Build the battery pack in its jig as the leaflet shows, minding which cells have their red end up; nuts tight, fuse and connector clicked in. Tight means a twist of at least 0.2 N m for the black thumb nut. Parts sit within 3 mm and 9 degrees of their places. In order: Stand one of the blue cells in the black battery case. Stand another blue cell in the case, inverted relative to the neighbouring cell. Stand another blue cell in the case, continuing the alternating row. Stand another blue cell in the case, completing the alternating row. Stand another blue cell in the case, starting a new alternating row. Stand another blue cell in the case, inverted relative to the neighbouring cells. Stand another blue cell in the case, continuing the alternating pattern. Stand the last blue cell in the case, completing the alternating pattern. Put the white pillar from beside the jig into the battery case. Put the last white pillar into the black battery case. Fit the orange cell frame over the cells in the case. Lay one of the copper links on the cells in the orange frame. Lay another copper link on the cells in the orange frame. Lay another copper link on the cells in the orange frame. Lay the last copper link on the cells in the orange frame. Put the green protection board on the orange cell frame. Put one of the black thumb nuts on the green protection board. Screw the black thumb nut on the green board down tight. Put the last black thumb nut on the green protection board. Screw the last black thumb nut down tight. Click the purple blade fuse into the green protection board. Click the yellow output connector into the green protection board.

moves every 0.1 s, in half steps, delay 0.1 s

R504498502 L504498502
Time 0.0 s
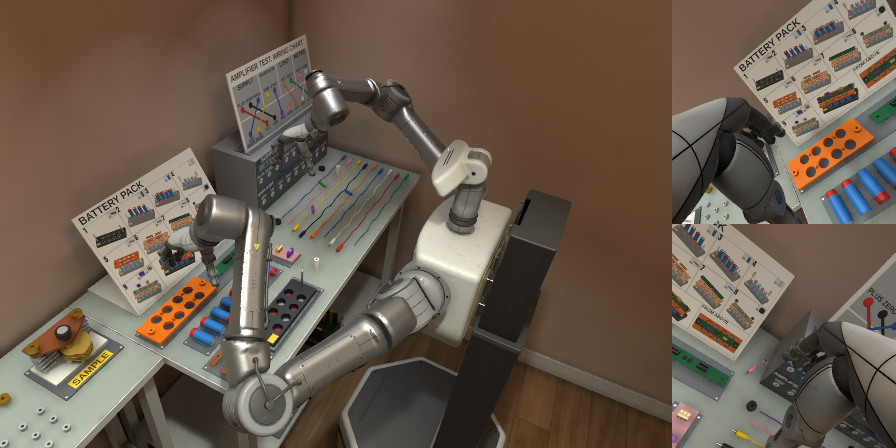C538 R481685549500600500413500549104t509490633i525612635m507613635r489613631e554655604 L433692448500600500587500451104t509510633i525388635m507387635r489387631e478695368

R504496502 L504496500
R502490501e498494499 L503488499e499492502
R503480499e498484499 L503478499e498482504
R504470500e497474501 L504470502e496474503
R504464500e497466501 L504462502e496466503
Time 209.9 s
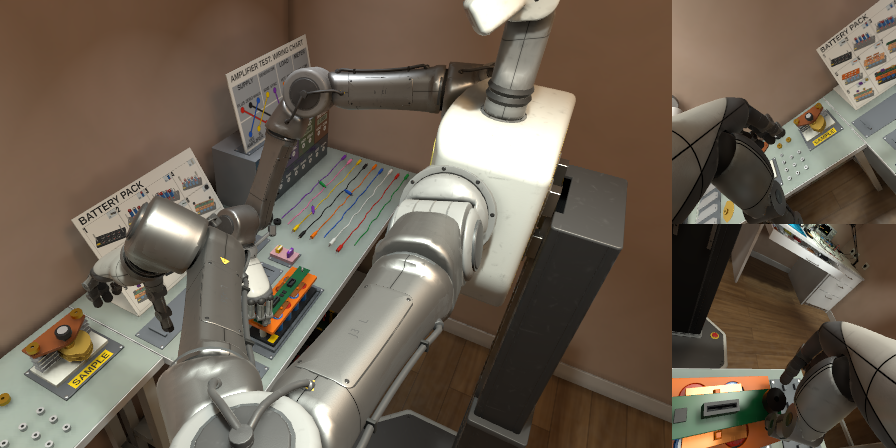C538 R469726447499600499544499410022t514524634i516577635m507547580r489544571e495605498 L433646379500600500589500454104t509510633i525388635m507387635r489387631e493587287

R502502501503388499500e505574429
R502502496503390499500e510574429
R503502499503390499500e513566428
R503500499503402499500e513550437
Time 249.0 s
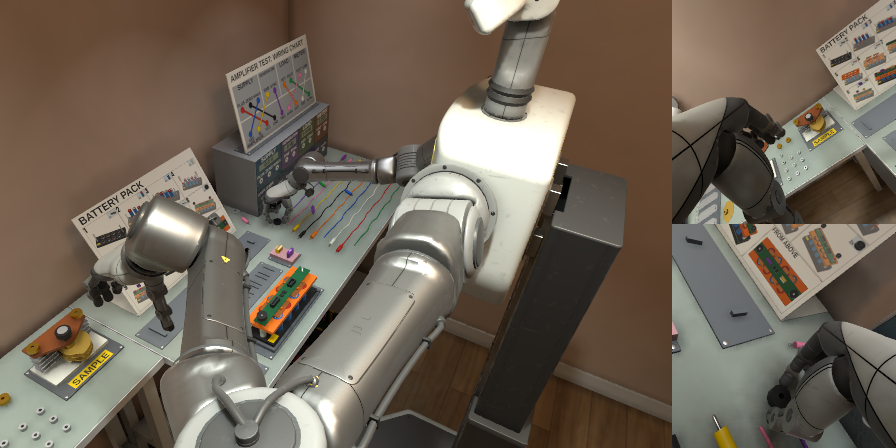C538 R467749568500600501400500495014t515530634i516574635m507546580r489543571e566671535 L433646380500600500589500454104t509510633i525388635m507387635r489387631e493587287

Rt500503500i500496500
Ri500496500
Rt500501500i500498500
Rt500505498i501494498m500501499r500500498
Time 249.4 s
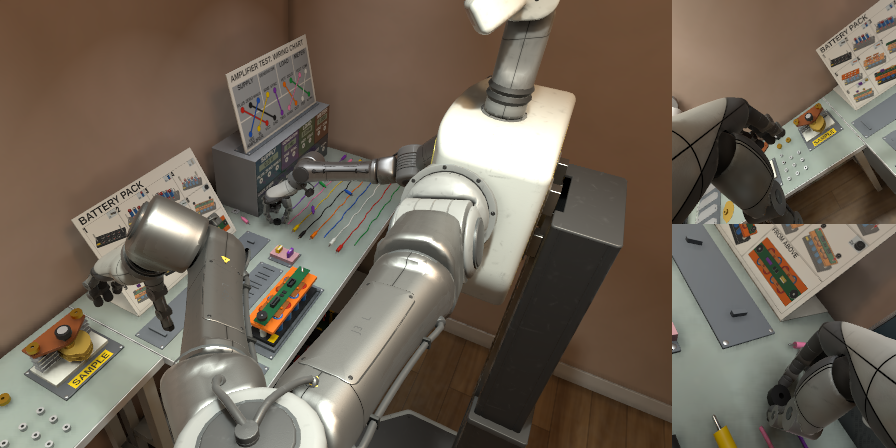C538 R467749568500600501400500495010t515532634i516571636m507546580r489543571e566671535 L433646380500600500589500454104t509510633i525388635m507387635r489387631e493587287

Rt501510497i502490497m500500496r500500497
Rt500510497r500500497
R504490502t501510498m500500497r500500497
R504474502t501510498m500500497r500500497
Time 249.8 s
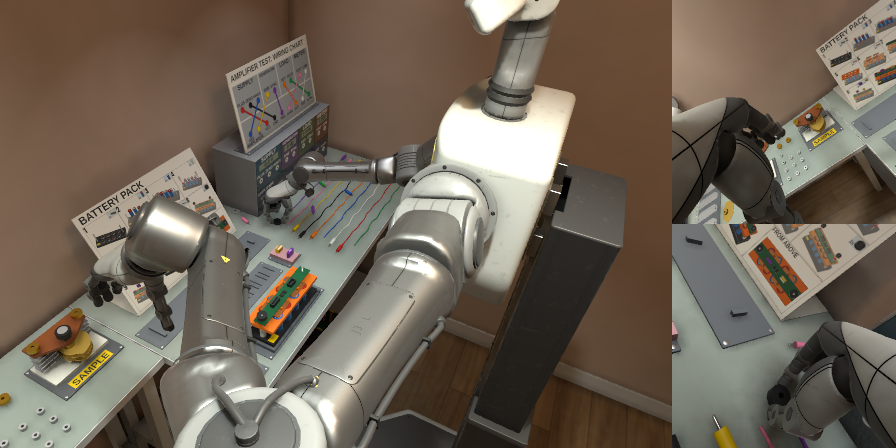C538 R467749568500600501400500495009t516533633i517569635m507547576r489543568e566671535 L433646380500600500589500454104t509510633i525388635m507387635r489387631e493587287

R507460486500490500500t501510498m500500497r500500497
R515450460500476500500t501510497i501490497m500500497r500501497
R523450440500466500500t501509497m500500497r500501497
R527458426498462499500
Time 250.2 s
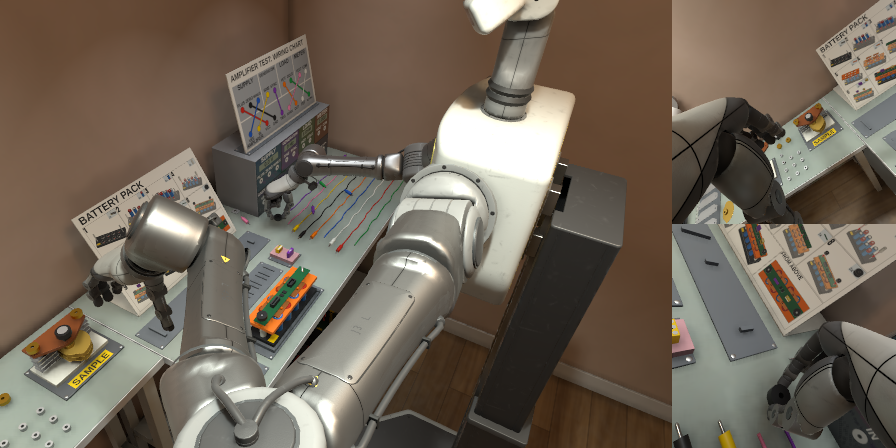C538 R469740563500600501401500484009t516533634i517569635m507547572r489544564e571671537 L433646380500600500589500454104t509510633i525388635m507387635r489387631e493587287

R527466422498460499500t501510498m500500497r500501497
R528472420498460499500
R527474417497460501500
R529474418498462499500t501510497i501491498m500501499r500501499
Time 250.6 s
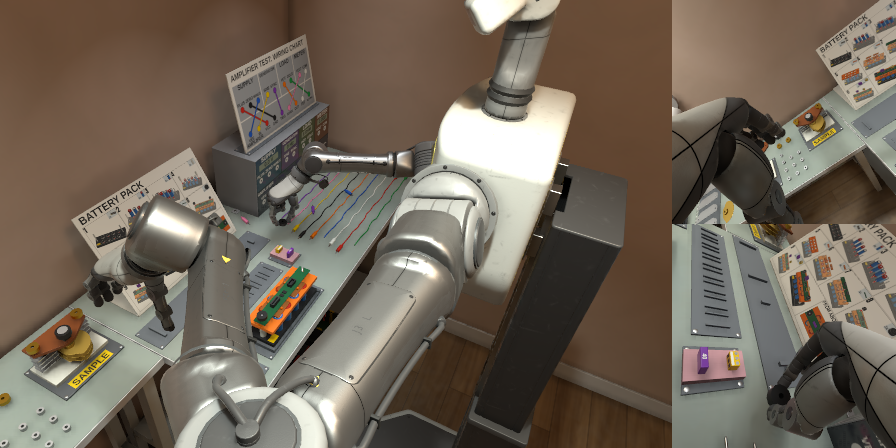C538 R474733547500600502410500457009t516533634i517569635m507547569r489545561e579670540 L433646380500600500589500454104t509510633i525388635m507387635r489387631e493587287

R529474416498462499500
R529474418498460499500
R529476418496460498500
R529476418496460498500
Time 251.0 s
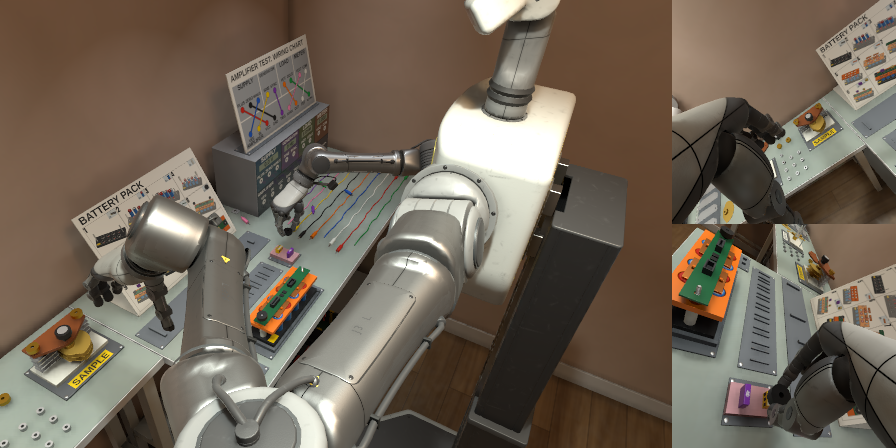C538 R479728530499600502425501434009t516534634i517570635m507548568r489546560e583669542 L433646380500600500589500454104t509510633i525388635m507387635r489387631e493587287

R529476418498460499500
R527474417498460499500
R527476417498462499500
R529478418498462499500
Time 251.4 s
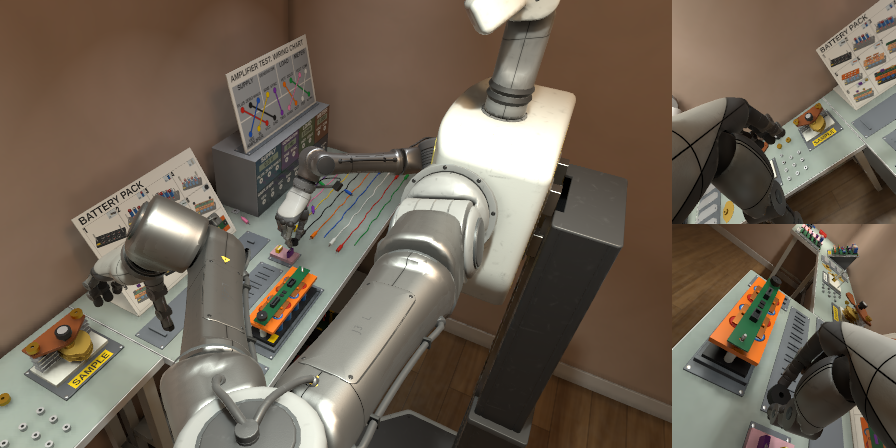C538 R485723512499600501447500415009t516534634i517570635m507548568r489546560e583668543 L433646380500600500589500454104t509510633i525388635m507387635r489387631e493587287

R529482418498462499500e480504490
R529488418498462499500
R523498434498468499500
R516508459500478500500
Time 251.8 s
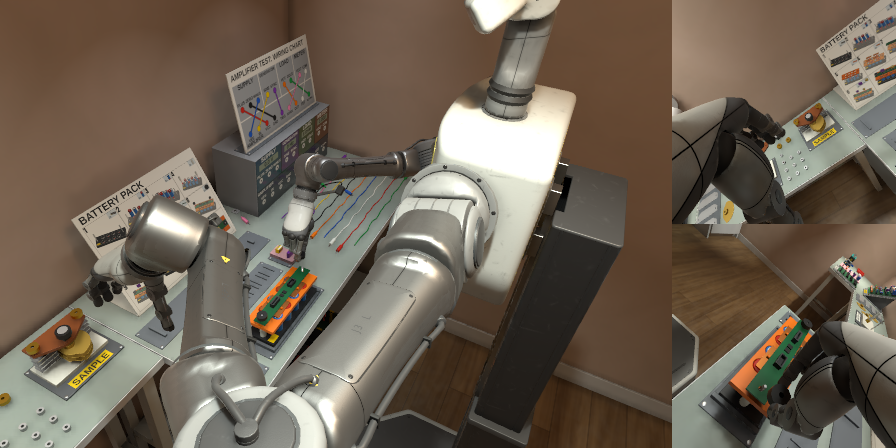C538 R490720495499600501472500404009t516534634i517570635m507548568r489546560e580669541 L433646380500600500589500454104t509510633i525388635m507387635r489387631e493587287

R509510482500488500500
hold
hold
R502498501498500499500
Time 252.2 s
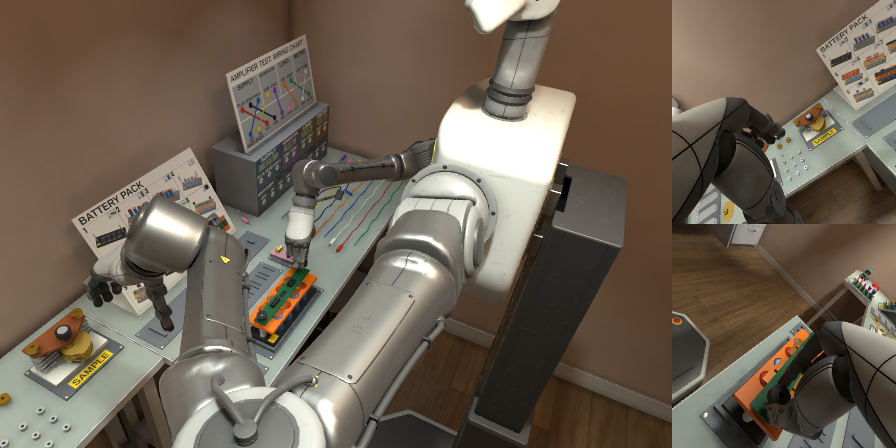C538 R491722491499600501479501402009t516534634i517570635m507548568r489546560e577670540 L433646380500600500589500454104t509510633i525388635m507387635r489387631e493587287

hold
hold
R501504503499500502500
R501510503
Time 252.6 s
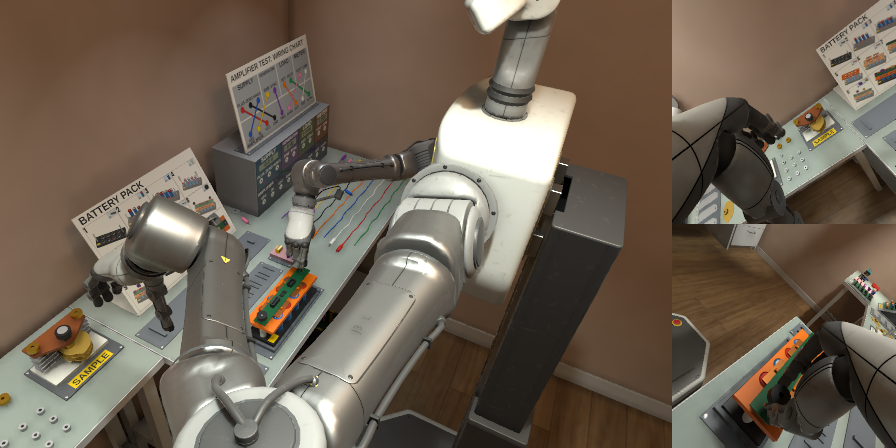C538 R491722491499600500479500402009t516534634i517570635m507548568r489546560e577669540 L433646380500600500589500454104t509510633i525388635m507387635r489387631e493587287

R503512504
R504512502
R502514501
R502516501
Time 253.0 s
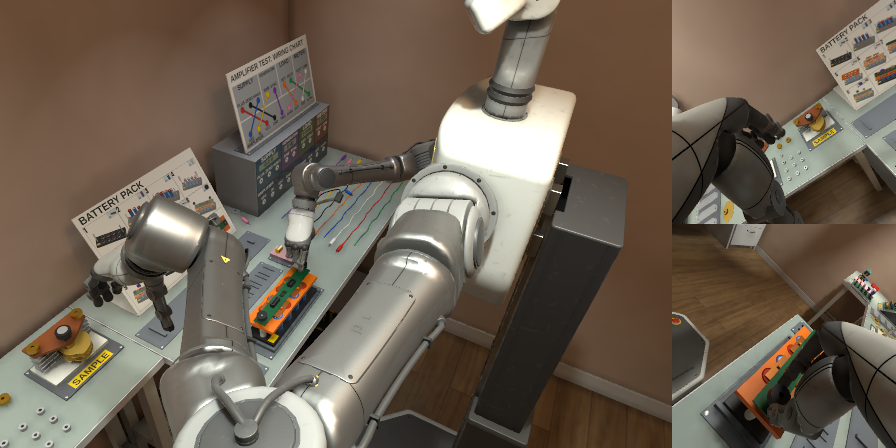C538 R491725492499600500479500402009t516533634i517570635m507548568r489546560e578670540 L433646380500600500589500454104t509510633i525388635m507387635r489387631e493587287

R504510500
hold
R503500499
hold
R503500499499504502500
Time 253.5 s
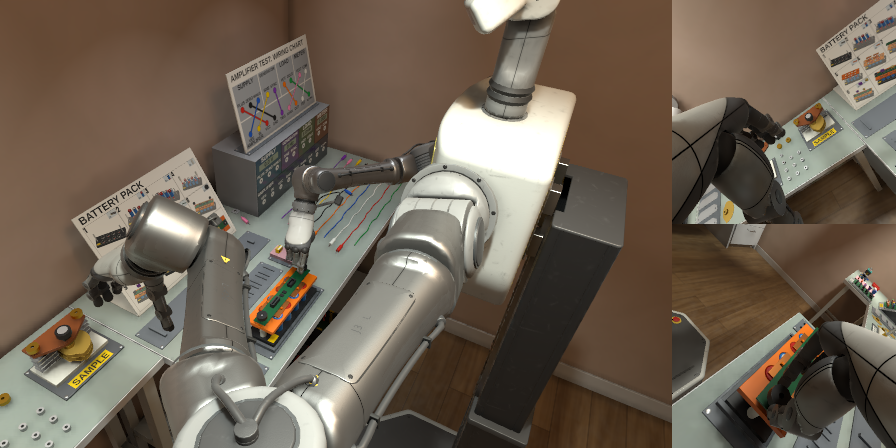C538 R491727492499600500479500402010t516533634i517569635m507548568r489546560e578671539 L433646380500600500589500454104t509510633i525388635m507387635r489387631e493587287

R502500501499526502500
R502500501500554500500
R504500500502582501500e577552442
R504500500502600501500
